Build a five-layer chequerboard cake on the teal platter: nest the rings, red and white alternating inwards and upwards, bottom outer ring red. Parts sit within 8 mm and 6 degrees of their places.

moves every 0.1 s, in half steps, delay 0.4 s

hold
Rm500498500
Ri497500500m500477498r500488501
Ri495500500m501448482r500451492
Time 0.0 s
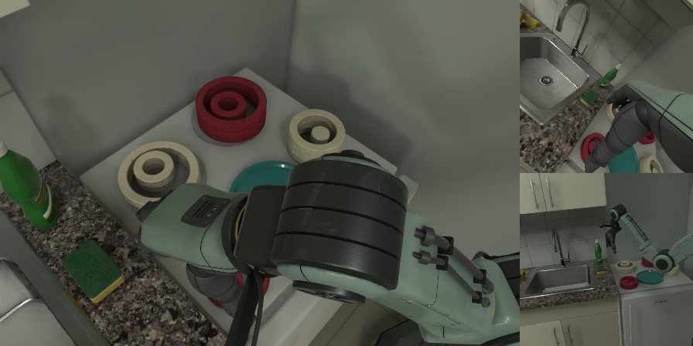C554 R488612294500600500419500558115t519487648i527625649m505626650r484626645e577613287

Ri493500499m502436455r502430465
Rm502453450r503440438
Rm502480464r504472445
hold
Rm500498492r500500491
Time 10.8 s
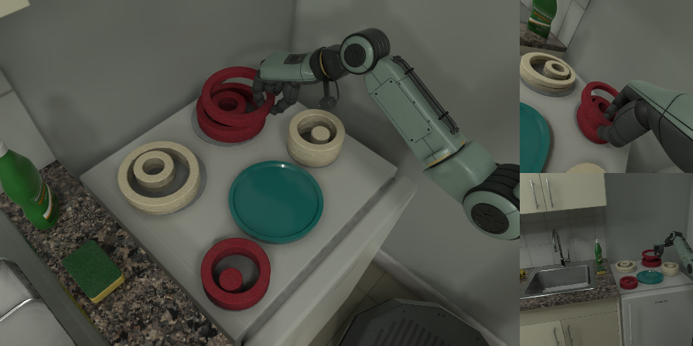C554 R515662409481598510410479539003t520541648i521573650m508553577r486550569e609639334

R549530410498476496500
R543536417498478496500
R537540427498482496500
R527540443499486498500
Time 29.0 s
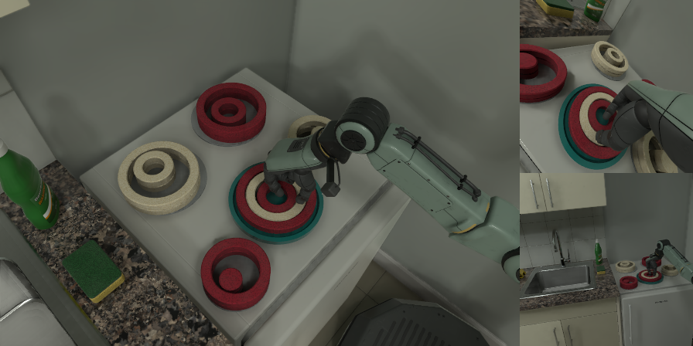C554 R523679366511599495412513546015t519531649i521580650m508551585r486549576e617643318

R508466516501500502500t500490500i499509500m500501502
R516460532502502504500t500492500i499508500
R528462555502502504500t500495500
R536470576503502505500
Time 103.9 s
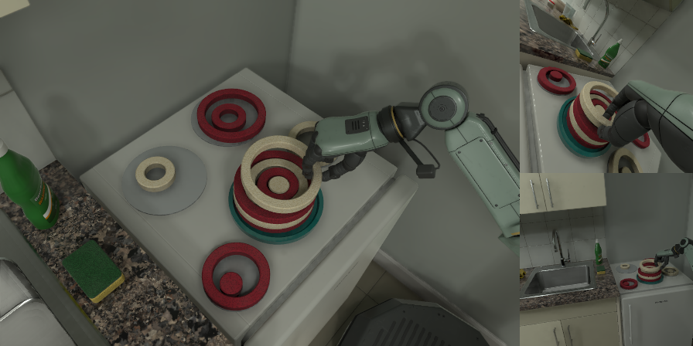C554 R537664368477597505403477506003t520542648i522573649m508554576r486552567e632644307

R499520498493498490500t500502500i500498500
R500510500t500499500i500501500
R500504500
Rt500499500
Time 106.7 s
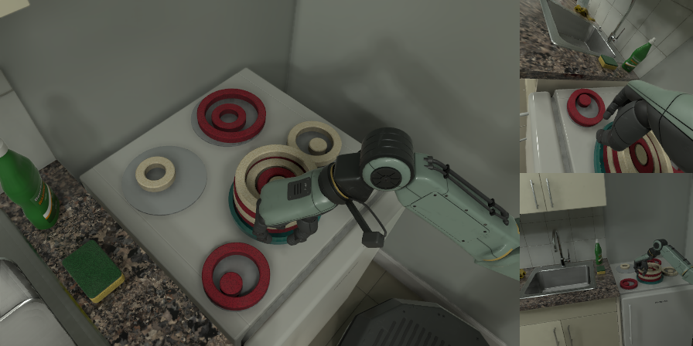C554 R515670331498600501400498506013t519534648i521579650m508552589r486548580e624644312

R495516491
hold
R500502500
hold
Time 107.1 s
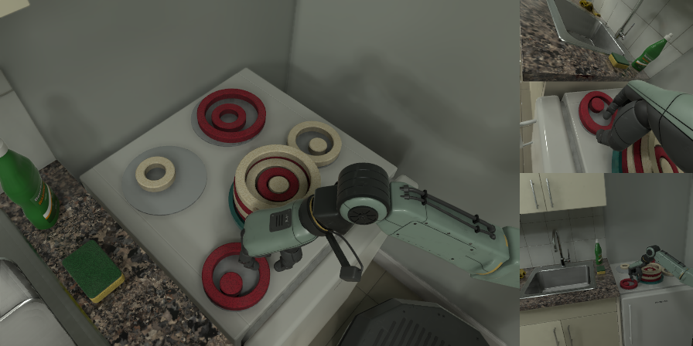C554 R511678325500600500400500506013t519534648i521579650m508552589r486548580e623644312

hold
R500514500
R500526500
R500526500
R500522500
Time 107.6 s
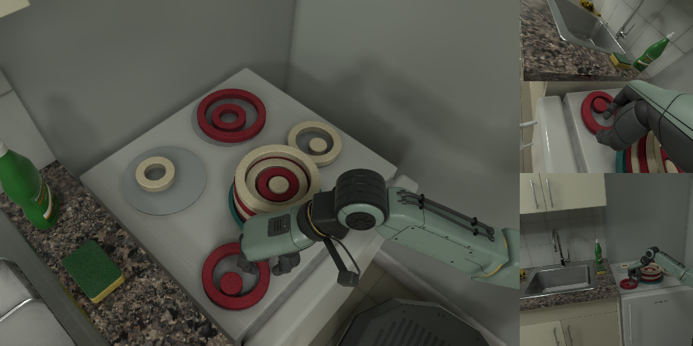C554 R511679324500600500400500506013t519534648i521579650m508552589r486548580e623644311

R502518499
R500512500
R500506500t500503501i500496501
R500502500
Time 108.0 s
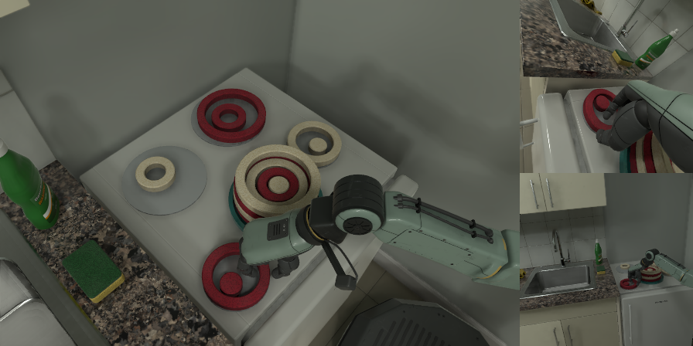C554 R511684324500600500400500506013t519534648i521579650m508552589r486548580e624644311

R500502500t500504500i500495500
R500502500t500505500i501494500
Rt500505500i501493500
Rt500499500i500496500
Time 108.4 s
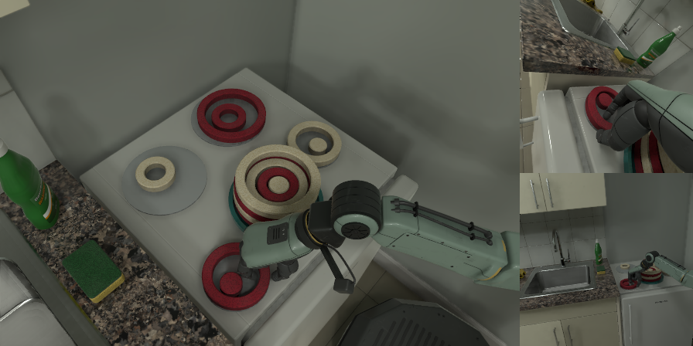C554 R511686324500600500400500506011t519535649i521578651m508552589r486548580e625644311

Rt501503499i501495498
R500502500499500498500t501508498i501492497m500500497r500500497
Rt501511497i501492497m500499496r500500496
Rt501511497i501491497
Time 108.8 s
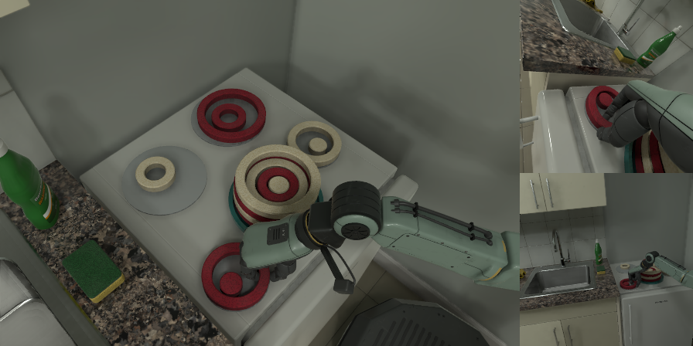C554 R511686324499600500400499506005t519538649i521573651m508552589r486548580e625644311

R500498500m500500496r500500497
R500492500m500500496r500500497
R500482500t501509498m500500496r500500497
R500468500m500500496r500501497
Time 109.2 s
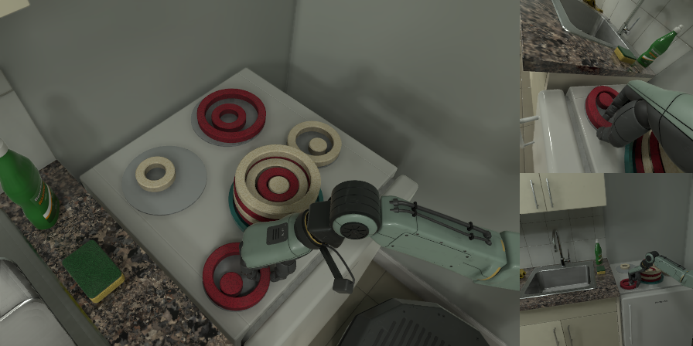C554 R511687324500600500400500506004t519539649i521571650m508552586r487549576e624644311

R500452500m500500496r500501497
R501432502500502500500
R504420507m500501497r500501497
R510414524501506497500
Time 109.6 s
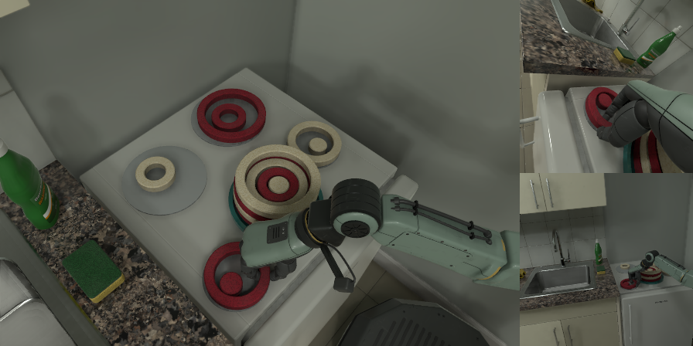C554 R511684324500600500400500506003t520540649i521571650m508552582r487549573e624644311

R520416544501510497500
R529432566501512497500m500501498r500502498
R536452580501512497500
R541470589500512496500
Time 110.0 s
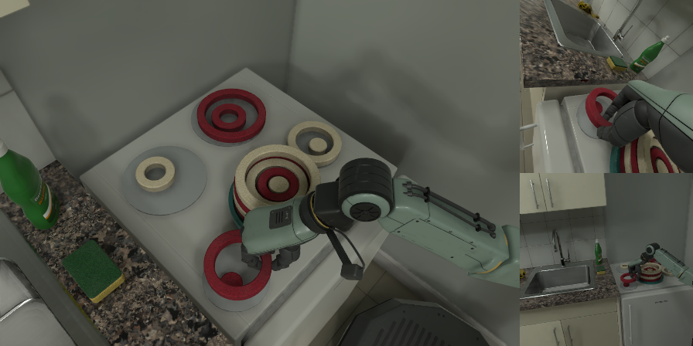C554 R511668326500600500400500507003t520540649i521571650m508553578r486550569e619643312

R541482594500514496500
R539494590501512497500
R536504580501510497500
R531508565501508497500
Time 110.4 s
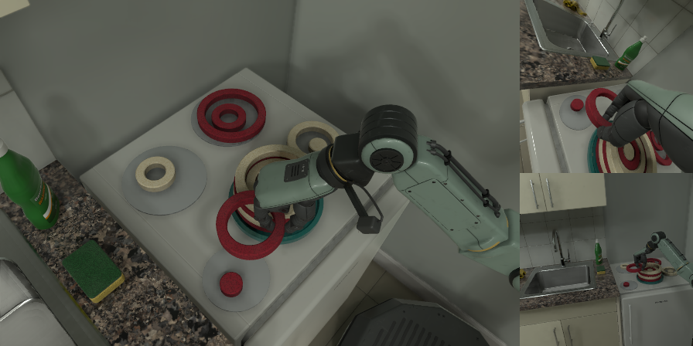C554 R518655340501600500401501516003t520540649i521571650m508554576r486552567e616643316

R523510549
R515508533502502499500
R508506521502502499500
hold
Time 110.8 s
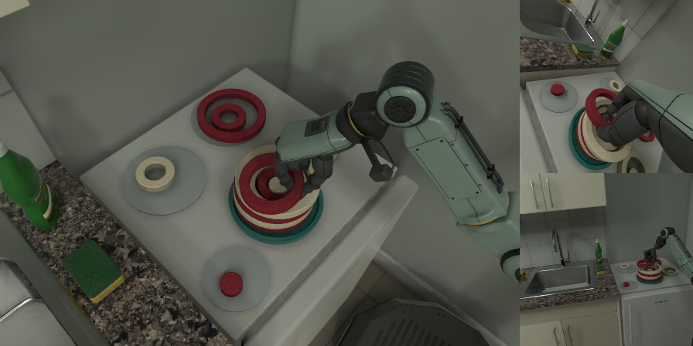C554 R527654359503600499403503525003t520540649i521571650m508554575r486552567e617643319

R501500502
hold
hold
R499508498496502497500
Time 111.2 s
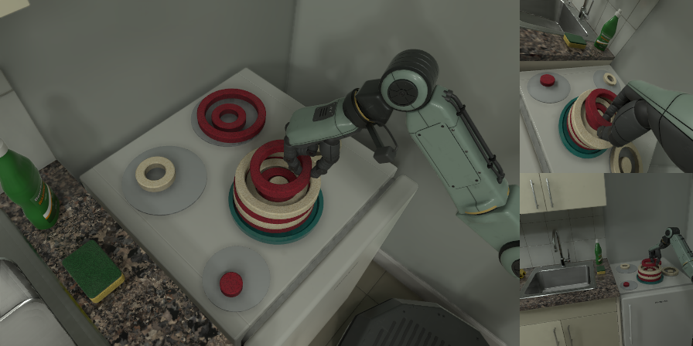C554 R530656366504600499404504526003t520540649i521571650m508554575r486552567e617643320

R497518499492502493500
R497522499
R498522501497500499500t500506498i501493498
R500520500t500502499i500498499
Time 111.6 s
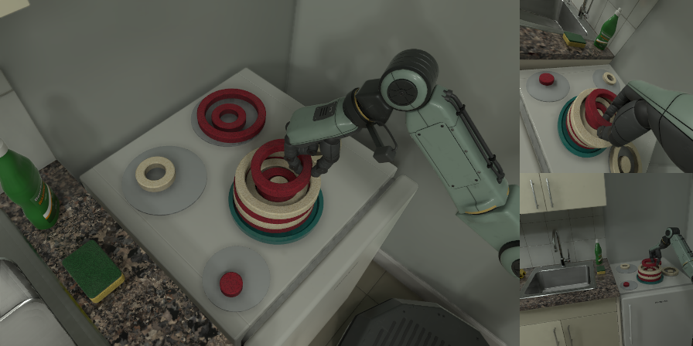C554 R530656366504600499404504527003t520540649i521571650m508554575r486552567e617643320

R502516499t500499500i500501500
R502510499
R500506500t500499500
Rt500499500i500501500
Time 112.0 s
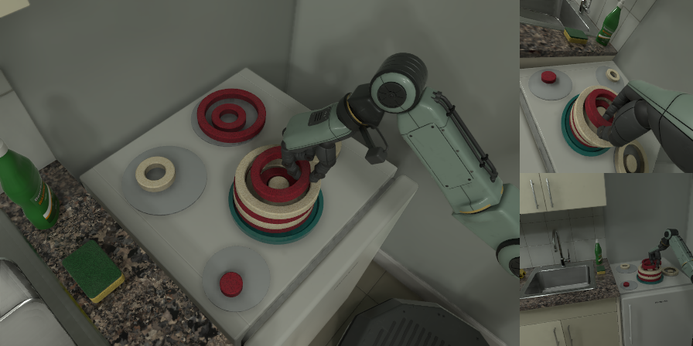C554 R529661366507600495404508527003t520540648i521571650m508554575r486552567e617643320

R500502500t500497500i499503500
Rt500493500i499507500m500499503r500498504
Rt500495500i499505500m500499505r500498506
Rm500497507r500499506
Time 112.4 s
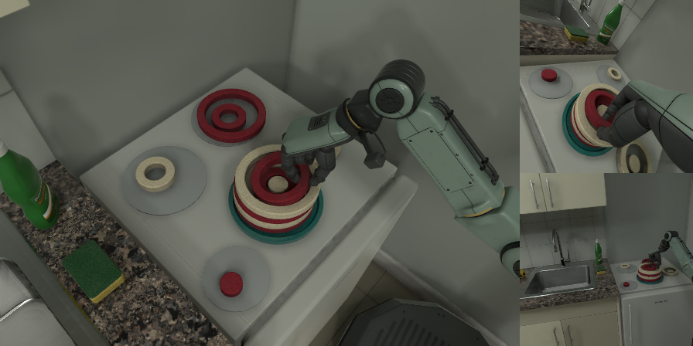C554 R530663365507600495404508527006t520539649i521573650m508554575r486552567e618643319

Rm500499508r500499507
R500498500m499501506r500499506
R498490501i500501499m500500504r500498505
R494480501m500500503r500499503
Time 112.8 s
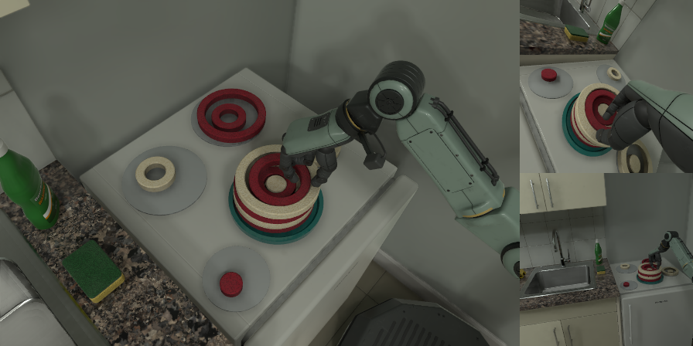C554 R530663365507600496404508527014t519533649i520579650m508553579r487550572e618643319

R476476506m500500503
R454478510
R431486515501502502500m500501502
R415492519
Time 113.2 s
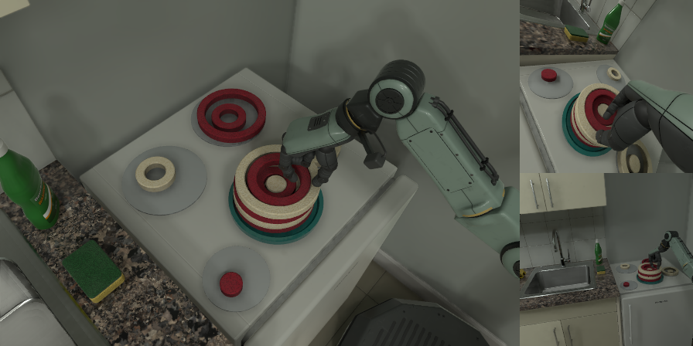C554 R529662366507600496404508527014t519533648i520579650m508552586r487549579e616643320

R407498520503502501500
R404504522
R401512521502502504500
R401516521502504504500
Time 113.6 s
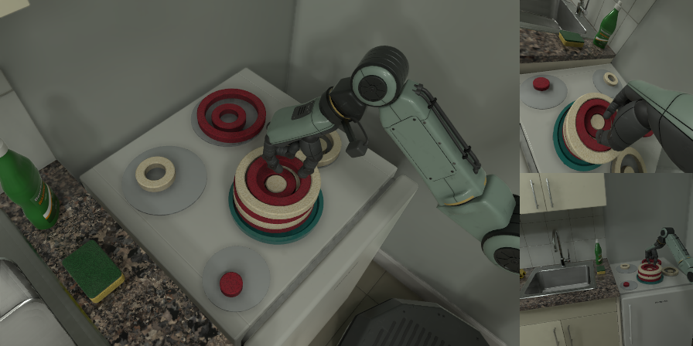C554 R518658368507600496404508528015t519533649i520580650m508552589r487548580e605639326

R403522520502504504500
R403528520503504505500
R407536520
R413538519503502505500
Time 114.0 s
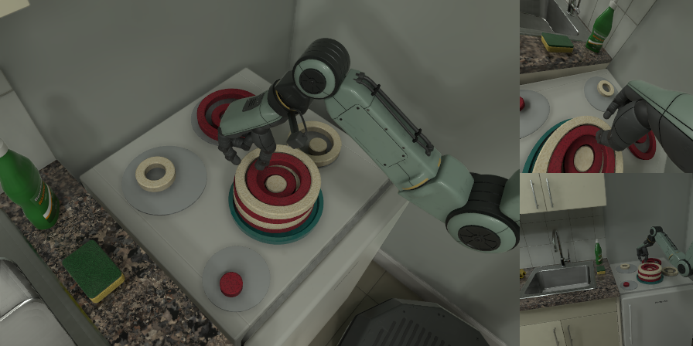C554 R496660373507600497405507529015t519533649i520580650m508552590r487548580e589633333

R421540518
R431544515504502503500
R446542512504502503500
R458536510502502504500
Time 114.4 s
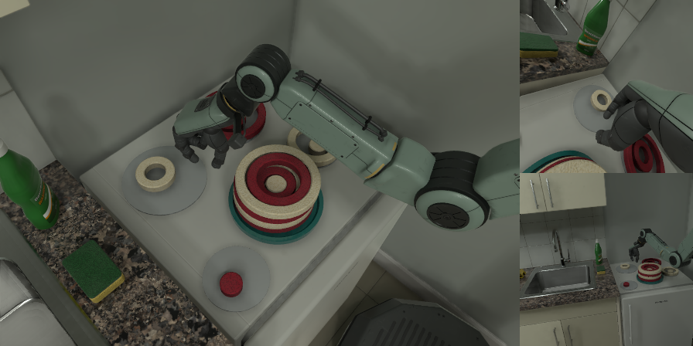C554 R475666378506600497405506531015t519533649i520580650m508552590r487548580e575624337

R471526506
R484518504
R494510501
R498502501
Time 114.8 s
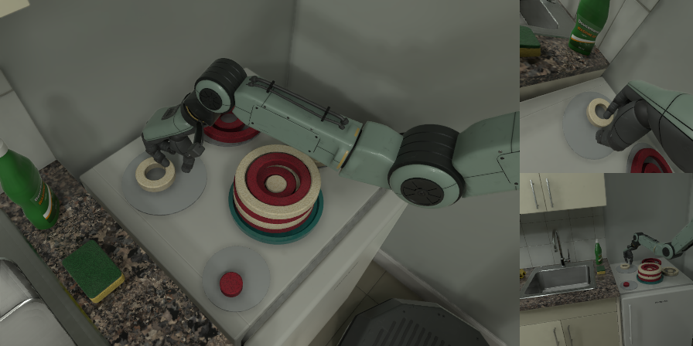C554 R460675381505600498406505533015t519533649i520580650m508552590r487548580e565615340

R500500500501500502500
hold
hold
R499510503
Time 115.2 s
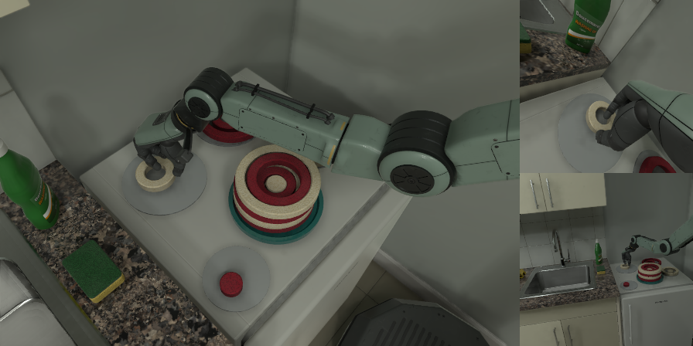C554 R457679381504600499406504533015t519533649i520580650m508552590r487548580e563612341

R499522503
R498526501
R500524500
R500518500
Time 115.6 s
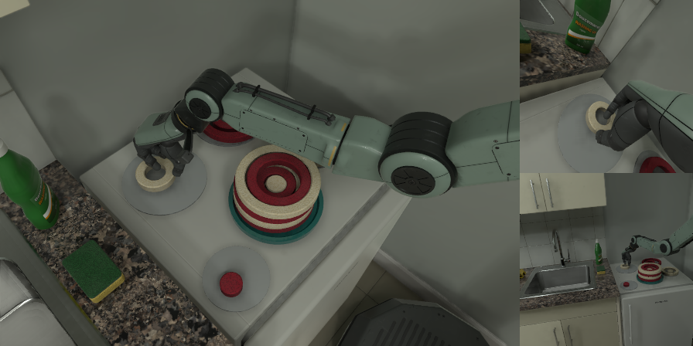C554 R457679381503600499406504533015t519533649i520580650m508552590r487548580e563613341

R500512500t500501500i500501500
R500506500t500504500i500498500
R502504499t500505500i500497500
R500502500
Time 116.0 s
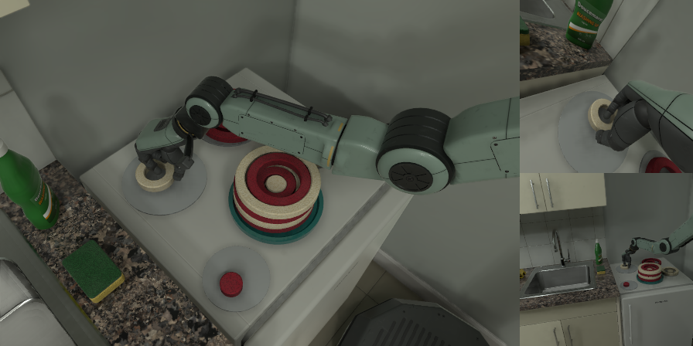C554 R457684382504600499406504533015t519533649i520580650m508552590r487548580e562611342

R500502500t500504500i500497500
Rt500504500i500497500
hold
R500500500t500504500i500497500
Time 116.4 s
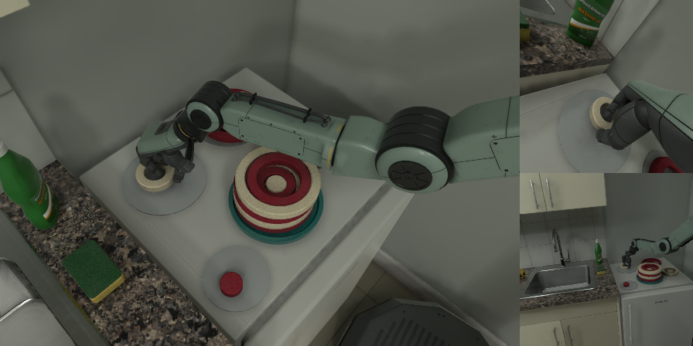C554 R457686382503600499406504533010t519537649i520579650m508553590r487548580e562611342

Rt500500499i500501500
Rt500504499i500497499m500500498r500500498
R500494500i501496499m500499496r500500496
R500486500
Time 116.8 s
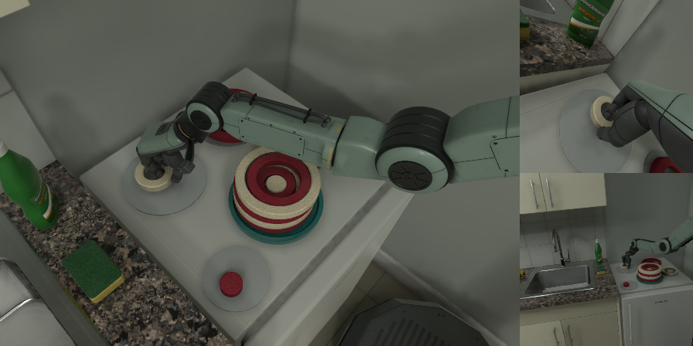C554 R457686382503600499406504533005t520540649i521576650m508553590r487548580e562611342

R502472499m500500496r500500496
R504460500t501504499i500496499m500500496r500500497
R513444498m500500496r500500497
R521432496499502498500m500500496r500501497
R534432492498502496500
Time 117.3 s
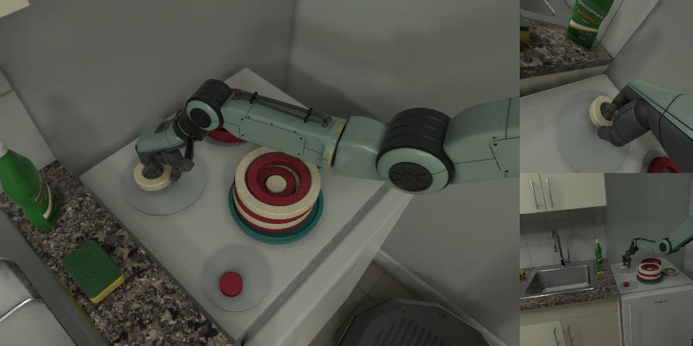C554 R457683382503600499406504533004t519541648i521576650m508552586r487548575e563612341

R548434489
R563442486498500496500
R572452483497502495500
R582462481499502494500
